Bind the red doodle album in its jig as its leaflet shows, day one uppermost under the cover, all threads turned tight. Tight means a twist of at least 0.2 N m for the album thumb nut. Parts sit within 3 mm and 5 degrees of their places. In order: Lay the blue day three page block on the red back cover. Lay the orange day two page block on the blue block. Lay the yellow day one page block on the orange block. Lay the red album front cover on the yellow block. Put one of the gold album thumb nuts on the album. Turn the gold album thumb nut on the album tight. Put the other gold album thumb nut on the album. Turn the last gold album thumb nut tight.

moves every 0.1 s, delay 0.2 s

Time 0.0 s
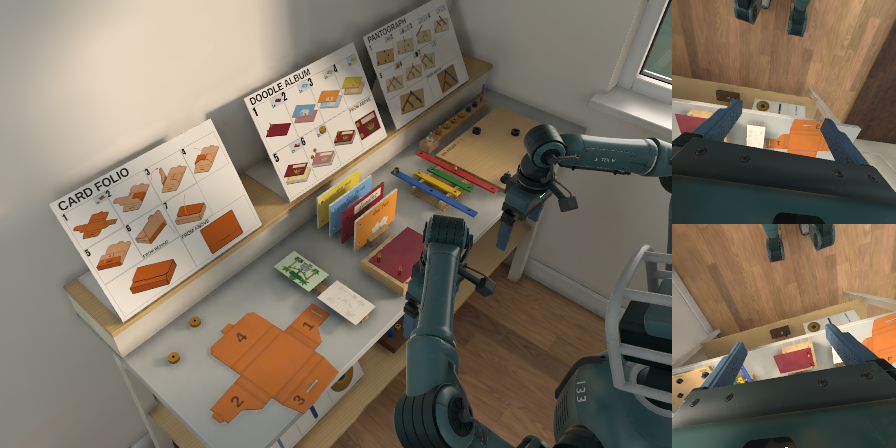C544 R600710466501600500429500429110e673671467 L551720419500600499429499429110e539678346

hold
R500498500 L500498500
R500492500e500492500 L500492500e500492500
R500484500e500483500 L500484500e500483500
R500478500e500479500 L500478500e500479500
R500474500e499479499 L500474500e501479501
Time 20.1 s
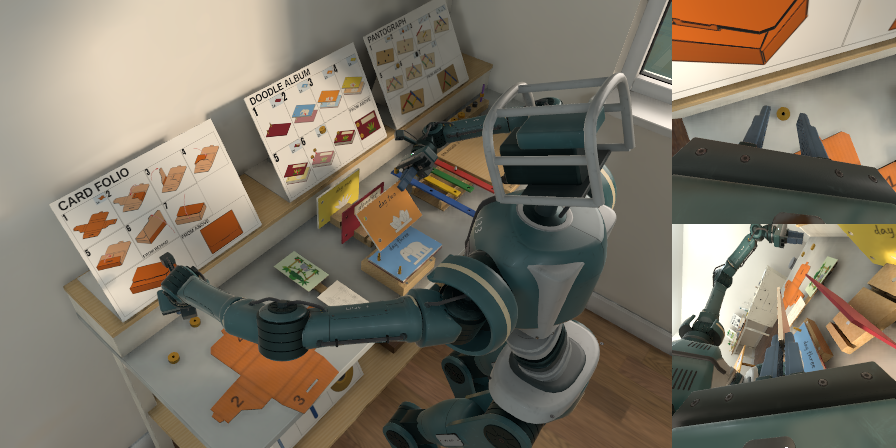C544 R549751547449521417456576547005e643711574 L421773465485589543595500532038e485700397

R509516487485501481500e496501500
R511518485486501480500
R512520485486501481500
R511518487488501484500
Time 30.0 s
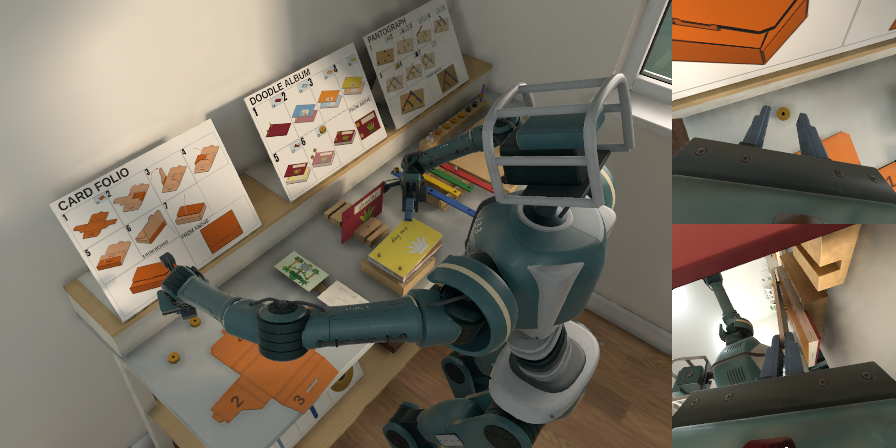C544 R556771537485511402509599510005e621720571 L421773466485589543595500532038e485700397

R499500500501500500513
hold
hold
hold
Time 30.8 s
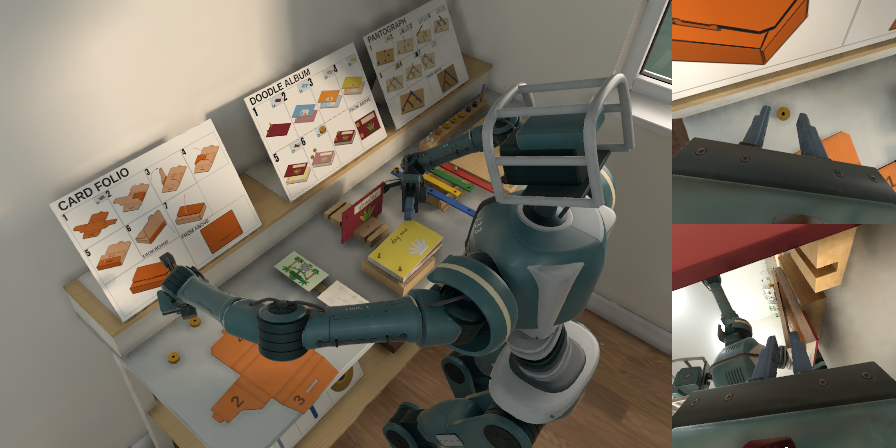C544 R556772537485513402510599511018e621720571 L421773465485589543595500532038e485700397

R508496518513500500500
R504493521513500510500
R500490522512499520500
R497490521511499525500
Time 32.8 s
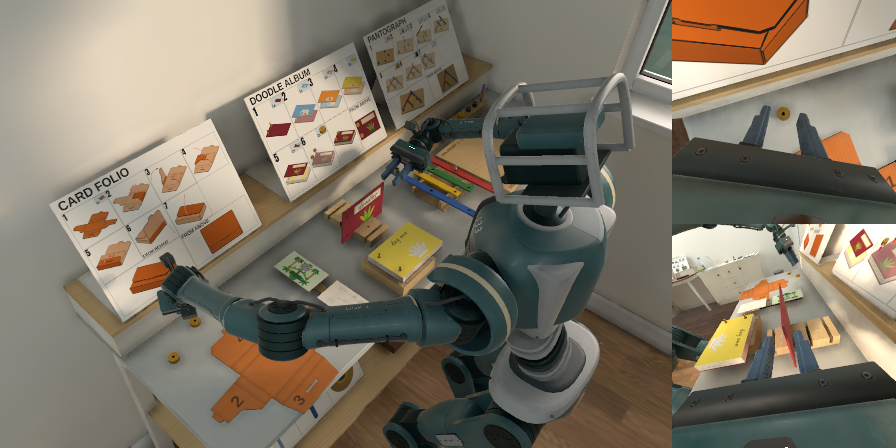C544 R543760568437527427424501566028e639719573 L421773465485589543595500532038e485700397

hold
R498501498
R493503491
R487506485499500499500
R485507483
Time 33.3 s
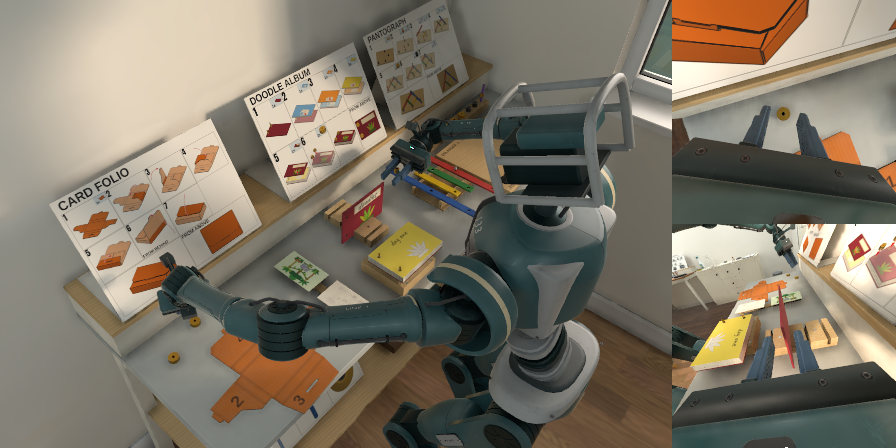C544 R543761568436526428425500566028e639719573 L421773465485589543595500532038e485700397

R487506485
R493503492
R498501498
hold
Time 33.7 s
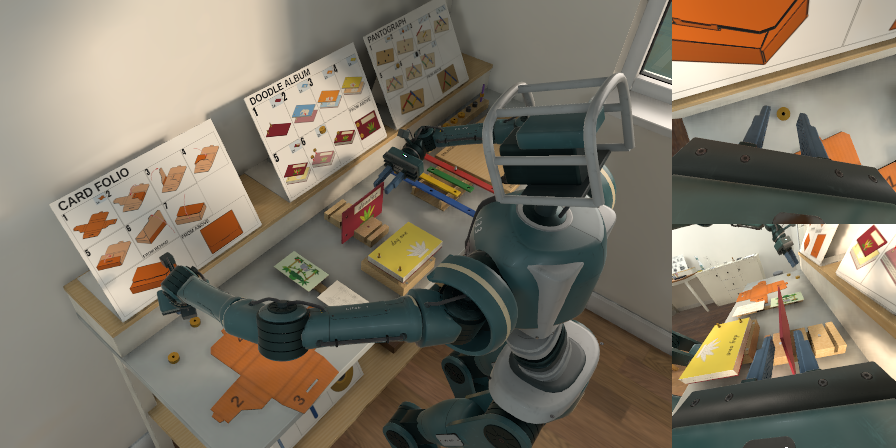C544 R537763561437526427425501566028e636721573 L421773465485589543595500532038e485700397

R500500500500500500472
hold
hold
hold
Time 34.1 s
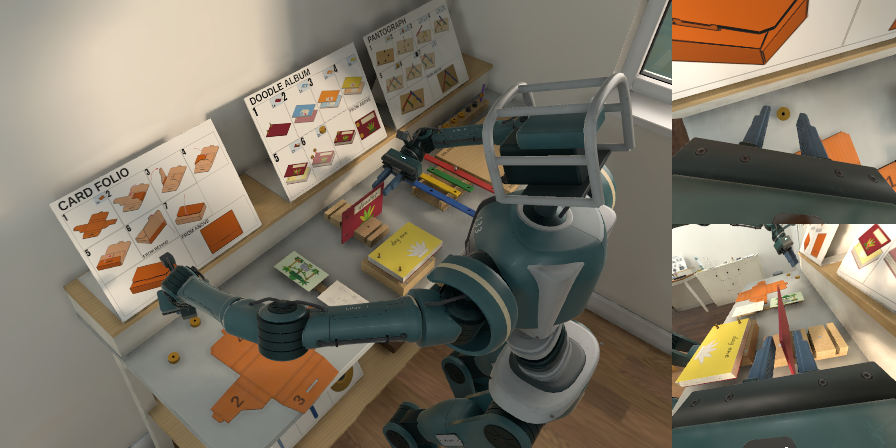C544 R537763561437526427425501566021e635722573 L421773465485589543595500532038e485700397

hold
hold
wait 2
R500485500
R501471499499500499500
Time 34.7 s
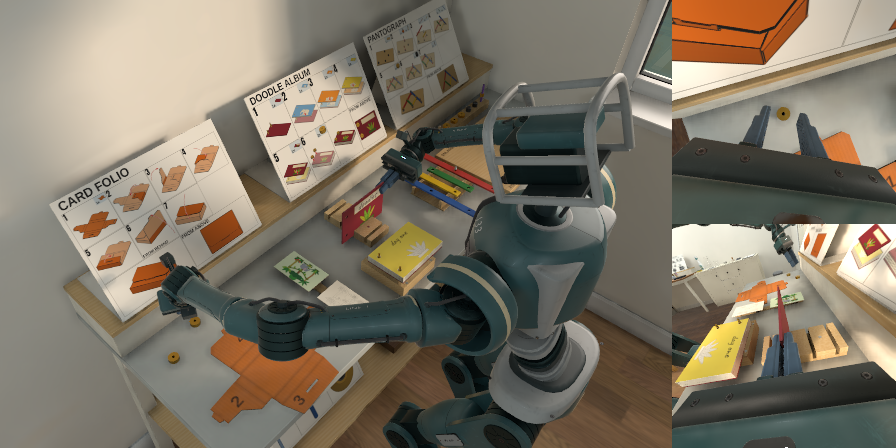C544 R537763561437526427425501566003e635721573 L421773465485589543595500532038e485700397

R504467496495500494500e508480503
R507472492489501488500
R508484490486501484500
R510497488485501482500
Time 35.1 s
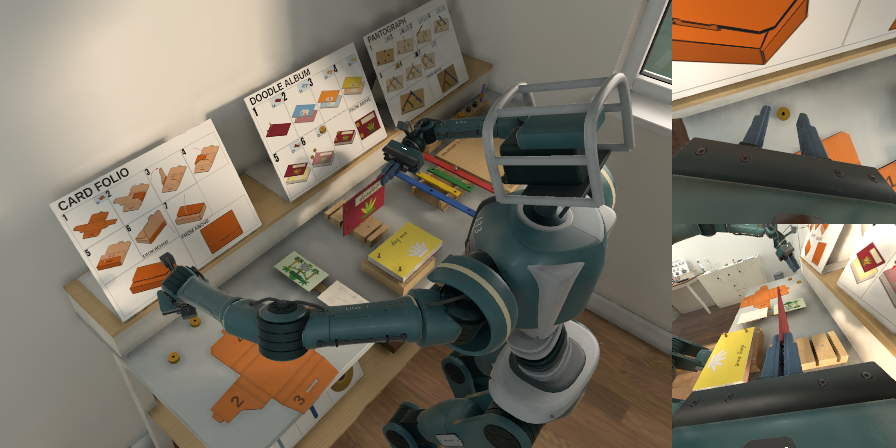C544 R537754560438527427425506566003e638716574 L421773465485589543595500532038e485700397

R510503488484502481500
R510504488484502482500
R510504487484501482500
R510504488484501482500e501496500
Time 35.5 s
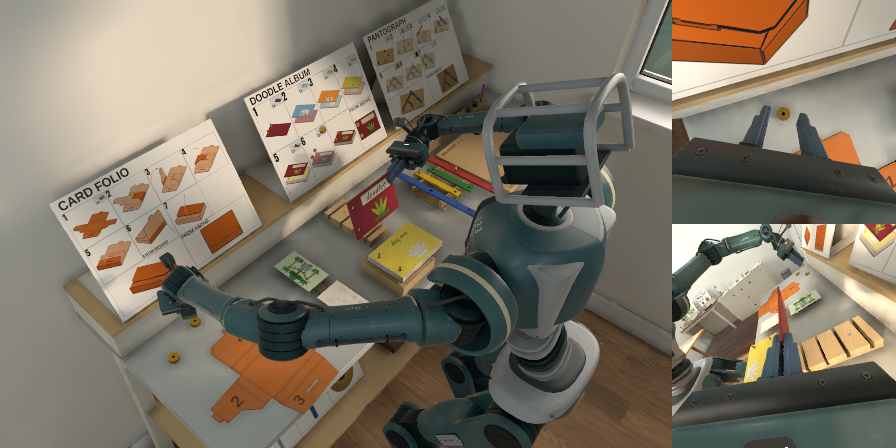C544 R541750555443526422433540563003e640713574 L421773465485589543595500532038e485700397

R510505488485501481500
R510506487485501481500
R511507487485501481500
R511508487485501481500
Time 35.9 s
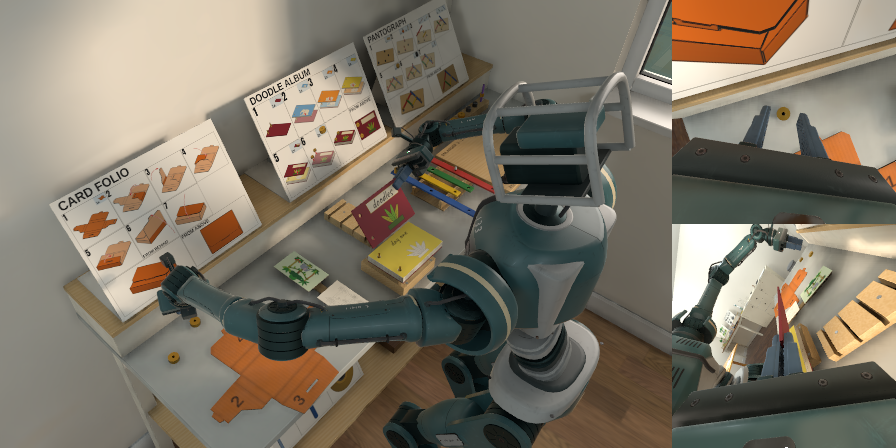C544 R546752550448523418450570551003e641712574 L421773465485589543595500532038e485699397

R512511486485501481500
R512513485486501481500
R512515484486501480500e500501500
R512516485486501480500e499501500
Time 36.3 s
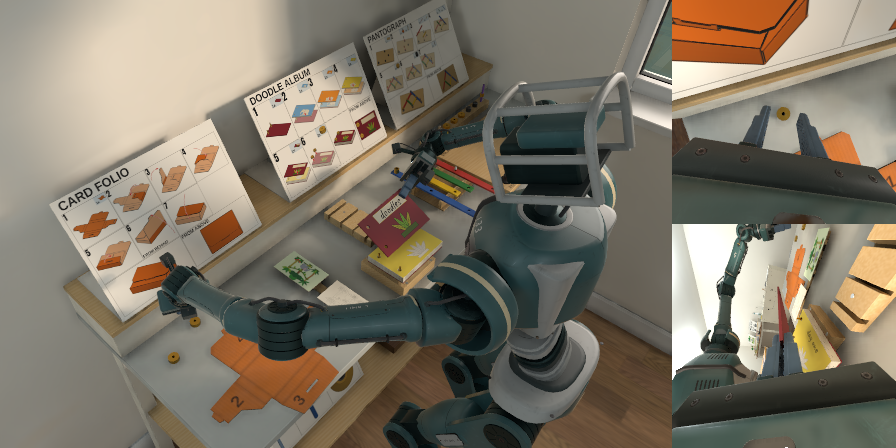C544 R551756544453518414475591533003e642713574 L421773465485589543595500532038e485699397

R510514487488501483500
R508511489491500488500
R505506494495500493500
hold
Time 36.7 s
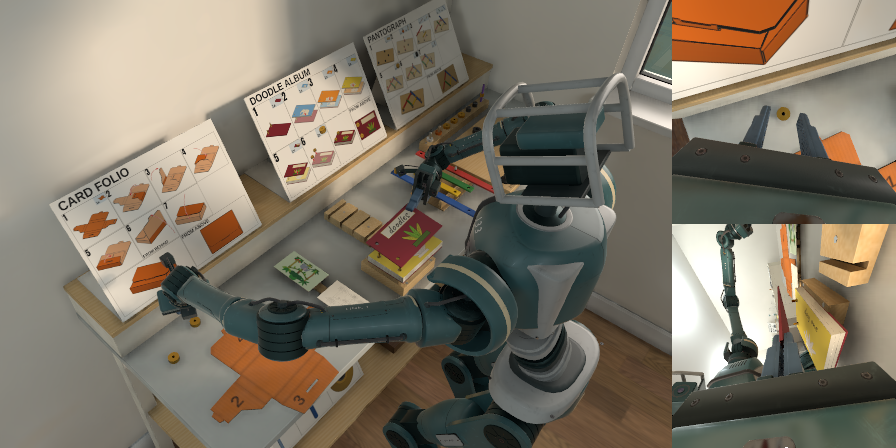C544 R556763537456514411503599514003e642714574 L421773465485589543595500532038e485700397

R500500500
hold
R500501500
R499504500500500501500
R499508500
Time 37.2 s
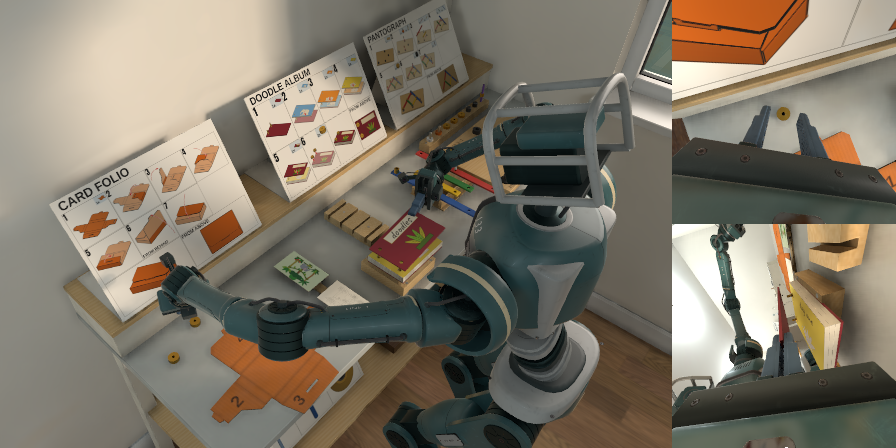C544 R557764536457513411510599509003e642714574 L421773465485589543595500532038e485700397

R499509500
R500509500
R500509500
R500509500
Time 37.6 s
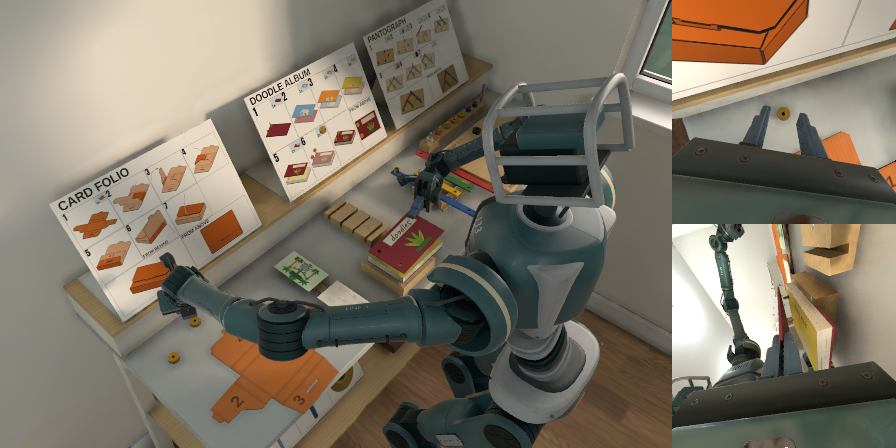C544 R557767536456512411509599509003e640716574 L421773465485589543595500532038e485700397

hold
R500501500
hold
hold
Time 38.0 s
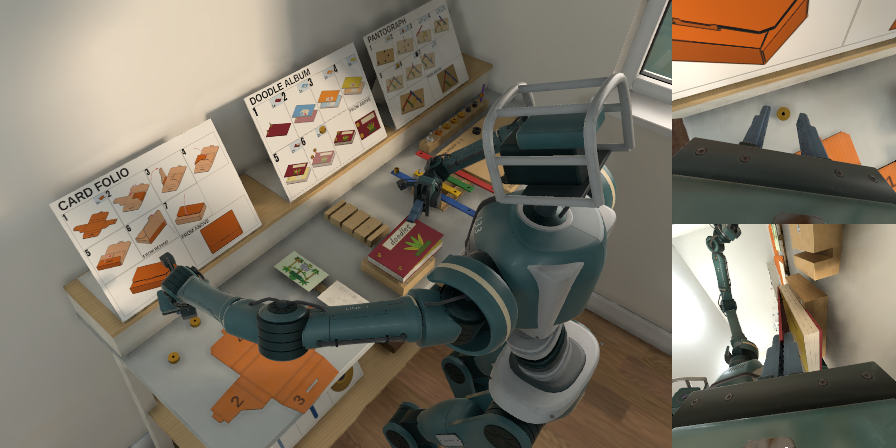C544 R557770536456512411509599509003e639718573 L421773465485589543595500532038e485700397

R500500500500500500513
hold
hold
hold
R502500502503500498500 L501506500
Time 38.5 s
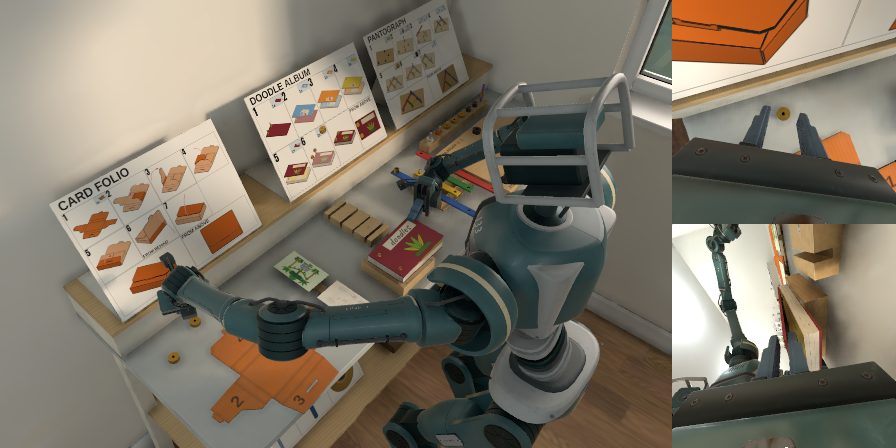C544 R557770536456512411509599509016e639718573 L421773465485589543595500532038e485700397

R506500507507500495500 L501516499
R510499511511500492512 L502523499
R513497514515499489500 L502524499
R516493514519498489500 L502517499
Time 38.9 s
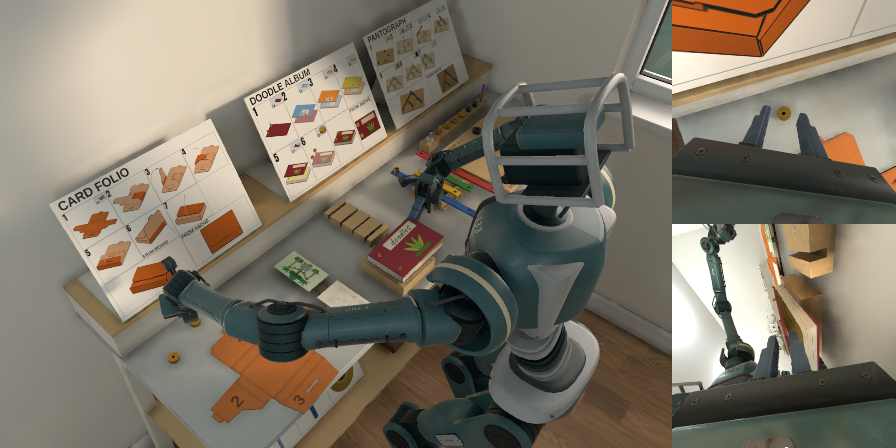C544 R559771538457521412514598516017e641716574 L422777465486589543595500532038e484701397

R518489513523496491500 L501507500
R519487511526494492500e522474496 L500501500
R518487510527493492500e520479495 L500500500
R516487509528493492510e515480495
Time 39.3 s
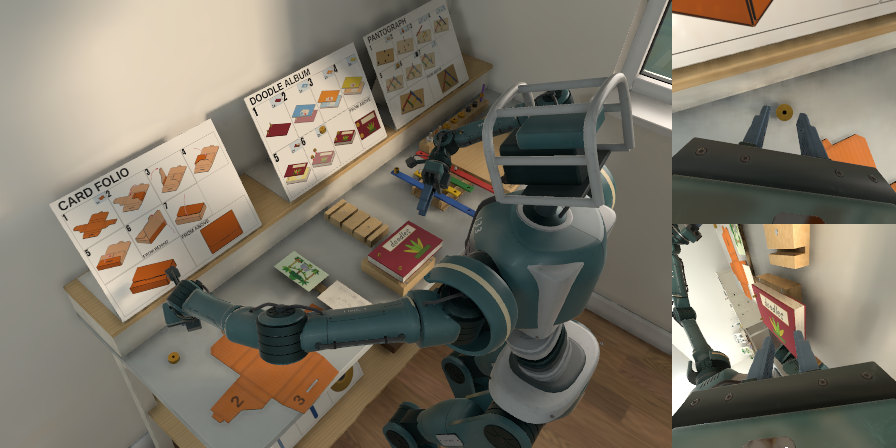C544 R566767544466553422526585546028e648704574 L422783465485589543595500532038e484705398

R515487508528492492500e510481496
R515487507528492491500e504482497
R514487508529493491500
R513487508530493491500
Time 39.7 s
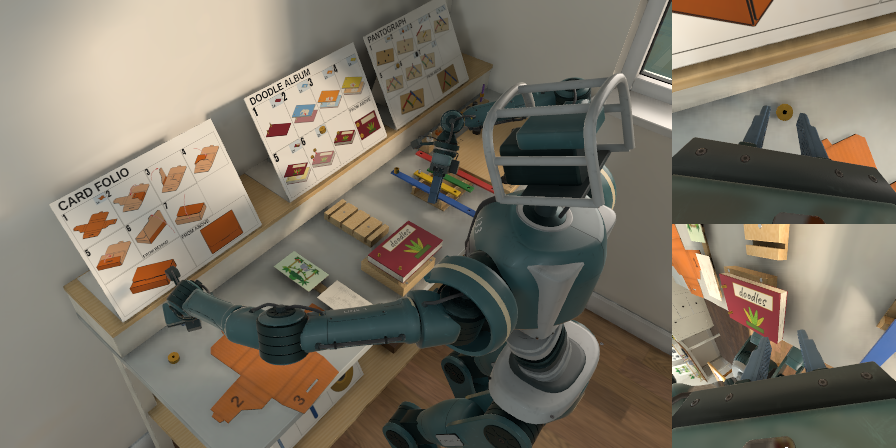C544 R573761547481584448527555579038e655695571 L422783465485589543595500532038e484705398

R513487507529493491500
R511493506525494493500e491488499
R507505505517496495500e490497501
R504510503508498497500e493502502
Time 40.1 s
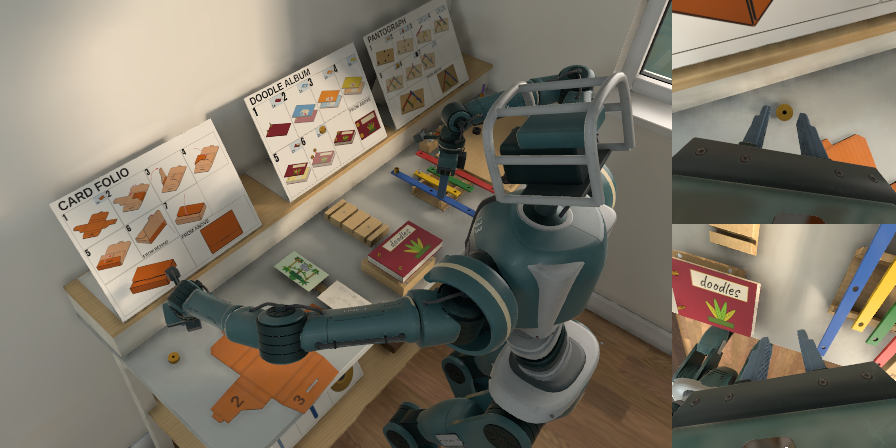C544 R579755550496599489522512597038e653686570 L422783465485589543595500532038e484704398

Re497502501
hold
R500500500500500500500
hold
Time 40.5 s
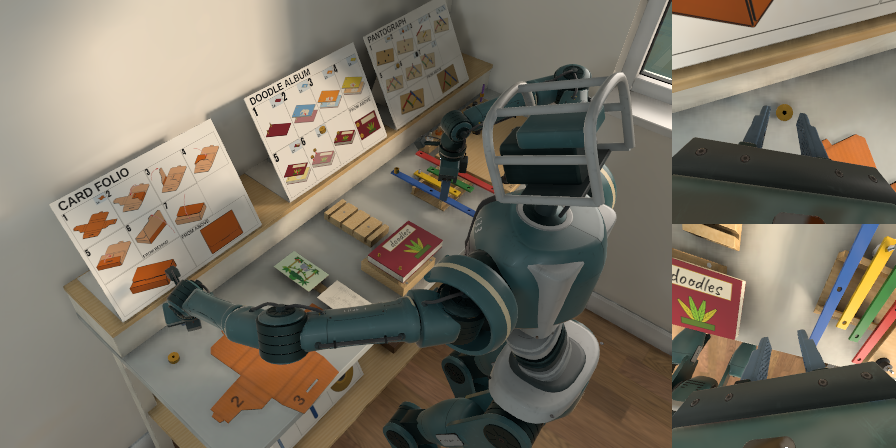C544 R580758552500600500520500598038e651686571 L422783465485589543595500532038e484704398

hold
L500505502
L500510504
L500512504
L499510502
hold
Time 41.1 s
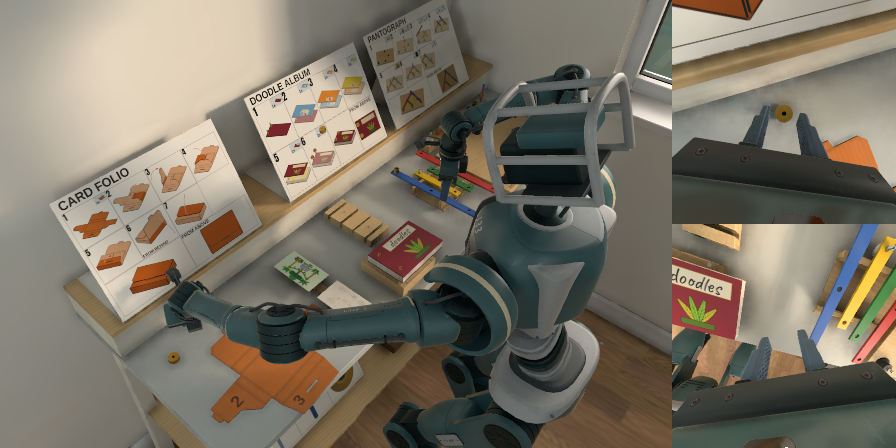C544 R580758552500600500520500598038e651686570 L422785466486589543595500532038e484706400

L500502500
hold
L500500500500500500462
hold
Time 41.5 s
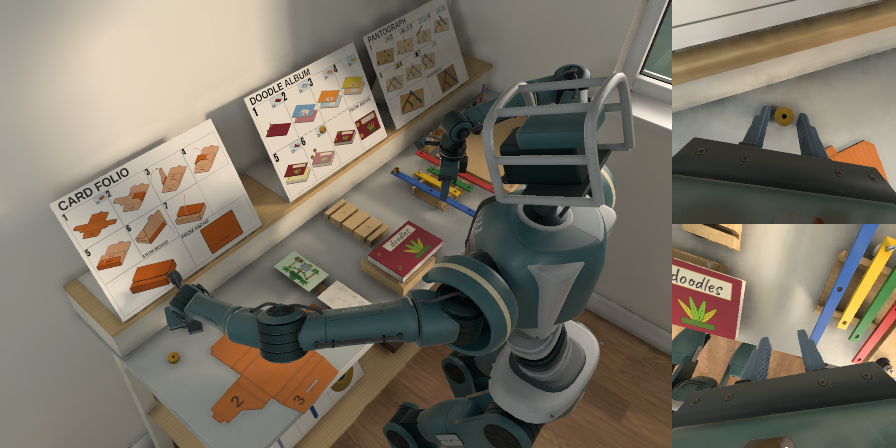C544 R580758552500600500520500598038e651686571 L422788466485589543595500532038e484707401

hold
hold
hold
hold
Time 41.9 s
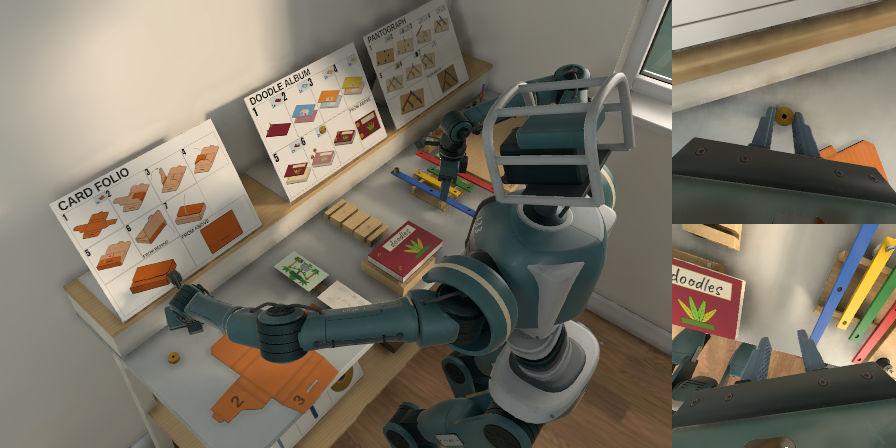C544 R580758552500600500520500598038e651686571 L422788466485589543595500532025e484707401

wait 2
L500485500
L501469500
L506457502500498500500
L515456506500495500500e505479480
L529469511500490500500e506484478
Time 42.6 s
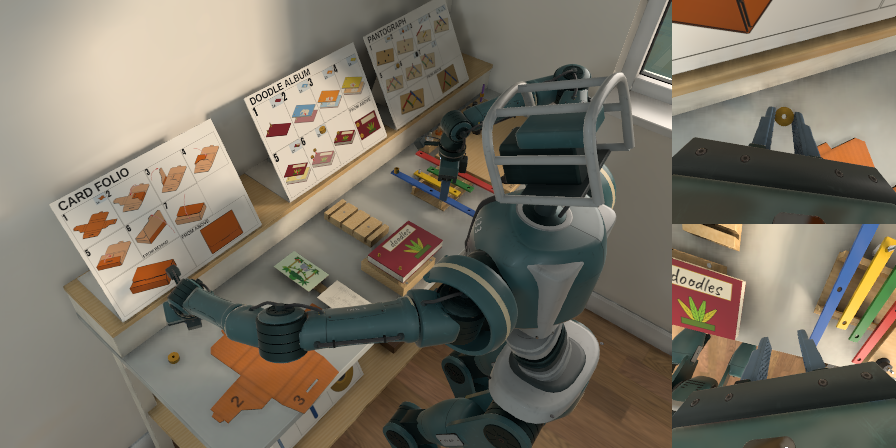C544 R580758552500600500520500598038e651686571 L422782466485589543595500532024e484704399

L541486516501486500500e506491480
L546495519501484499500e504495488
L547497520500483499500e501499497
L548498520500483499500
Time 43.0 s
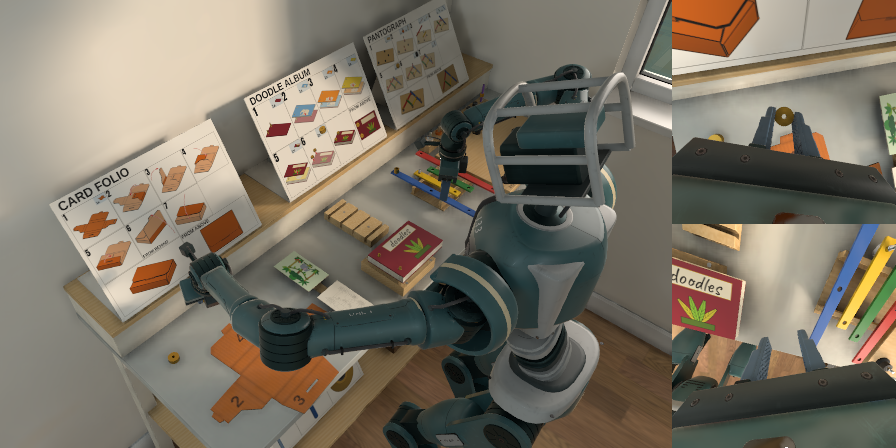C544 R580758552500600500520500598038e651686571 L434768471479589540589501545024e487697390

L548498519501483500500
L549498519501482500500
L548498519500482499500
L548498519500482499500
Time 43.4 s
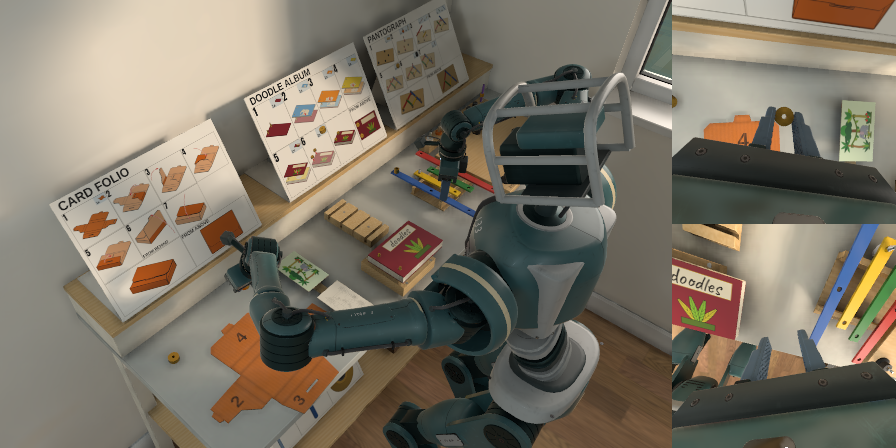C544 R580758552500600500520500598038e651686570 L455767479469589534575501566024e487695391

L548498519500483499500e496491538
L549499519500483499500e498491545
L549498519500482500500e501493551
L549499519500482499500e504496552
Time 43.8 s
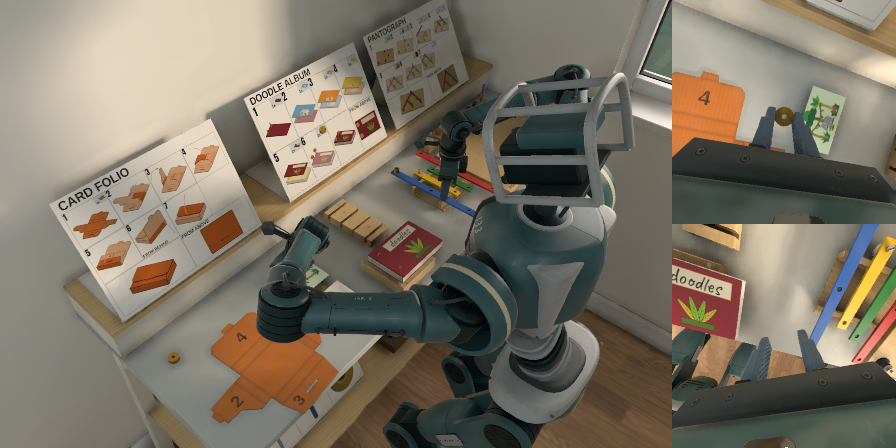C544 R580758552500600500520500598038e651686571 L476766488462589525555500583024e485692404

L549498519501482499500e509497555
L549498519500482499500
L549498519500482499500
L549499519500483500500
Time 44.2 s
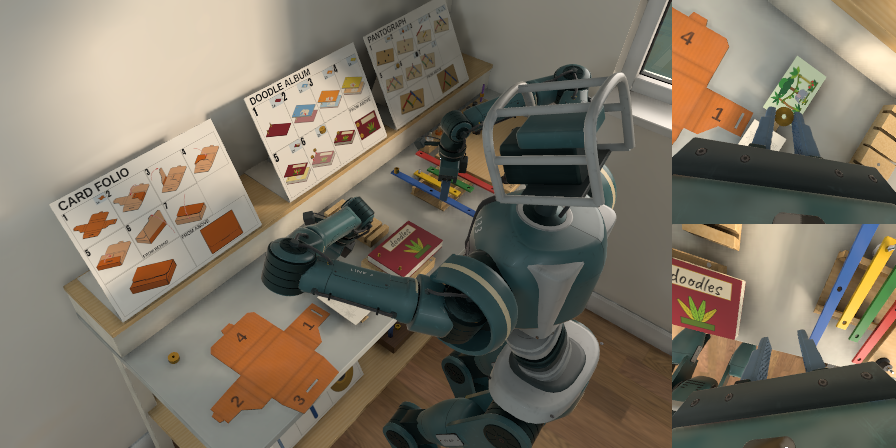C544 R580758552500600500520500598038e651686571 L497765496457589514531500595024e486690427

L549498519500483500500e528498553
L549498519500483499500e532496549
L547499518501484499500
L535507513501488500500
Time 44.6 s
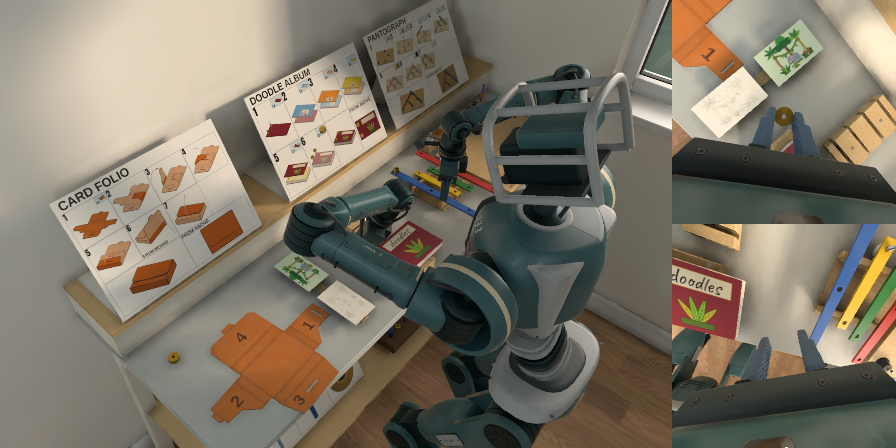C544 R580758552500600500520500598038e651686571 L519765504454589502505500600024e496690451

L521513507500492500500
L509510503
hold
hold
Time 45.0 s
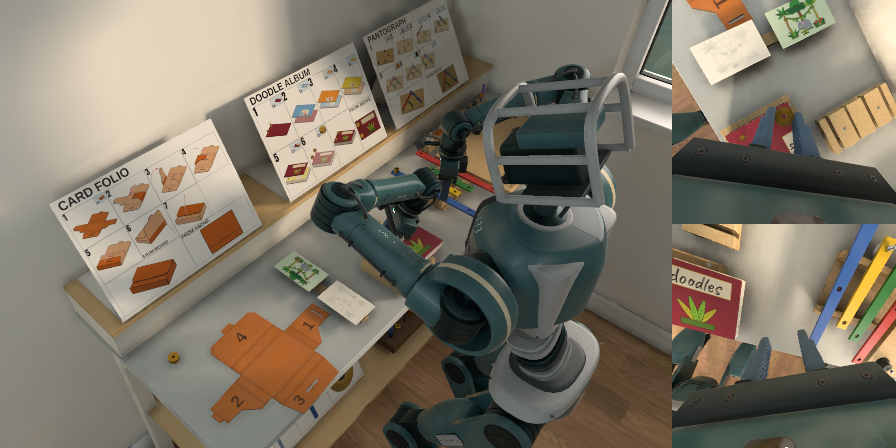C544 R580758552500600500520500598038e651686571 L535767510455589493486500599024e507693466

hold
L499504498
L498508496
L499510497
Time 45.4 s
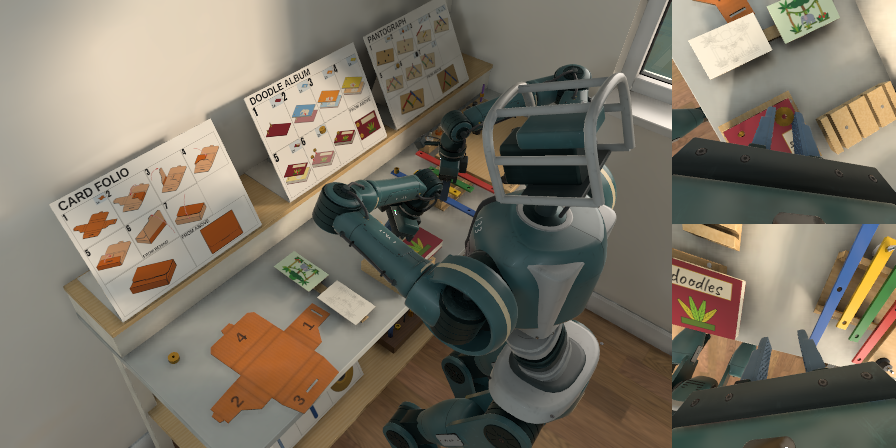C544 R580758552500600500520500598038e651686570 L535768510455589493485500599024e507694466

L500508499
L500507500
L500507500
hold
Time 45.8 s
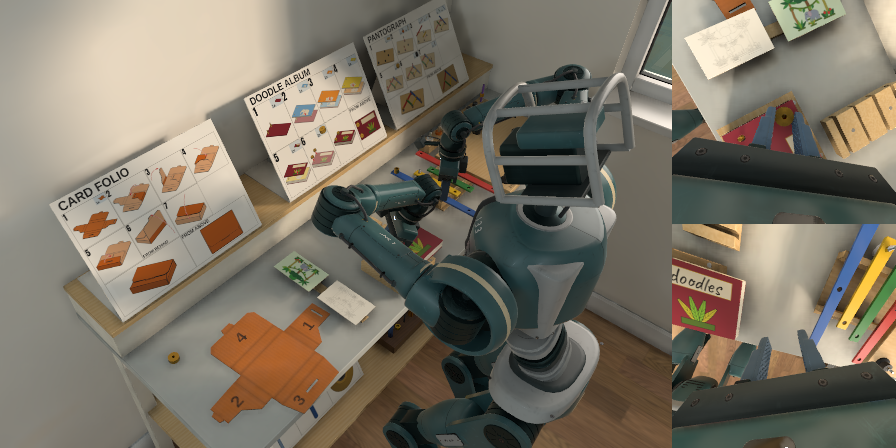C544 R580758552500600500520500598038e651686570 L535771509455589493485500599024e507696466

hold
L500501500500513500500
L500501500500527500500
L500501500500535500500
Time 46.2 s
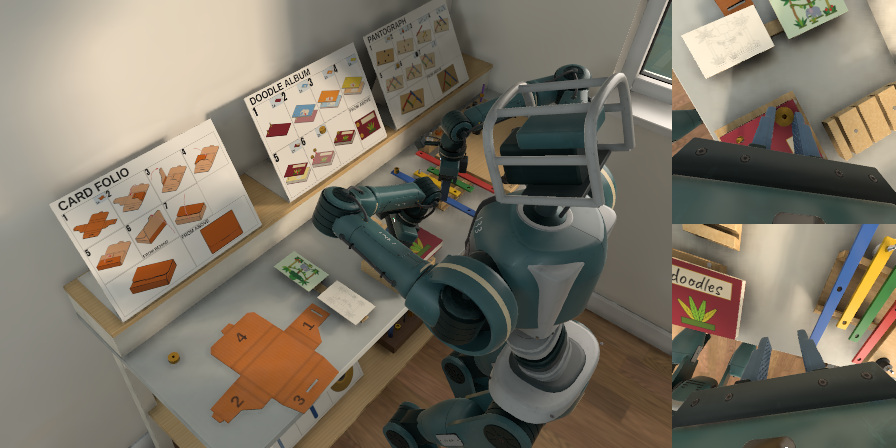C544 R580758552500600500520500598038e651686570 L535773509455589493485500599024e507697466

L500501500500538500500
L500501500500536500500e487489482
L500501500499531500500
L500501499499518500500
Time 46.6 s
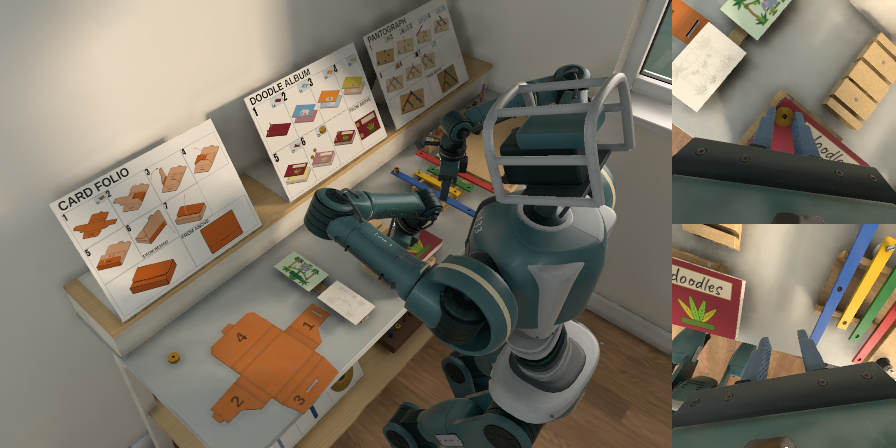C544 R580758552500600500520500598038e651686570 L535773509457589515533500594024e502693461

hold
L500500499499501500500
hold
hold
